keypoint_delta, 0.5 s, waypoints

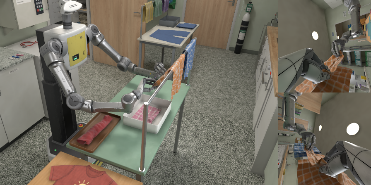R 141 749 1353, 96 8 25, -14 -65 74, 0, tips 17 41 135, 25 54 136, 8 53 136, -12 52 132. L 211 758 1515, 48 8 -87, 63 66 41, 0, tips 17 -43 135, 26 -53 136, 6 -52 136, -11 -51 132. Base. Camera 1847, 2 51 86, 100 -4 0

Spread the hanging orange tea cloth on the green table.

R474461503490526519493511517t504532485i495482492m498489494r500500500 L479458517479521493487514496t504469486i494517492m499510494r500499500 B500500500
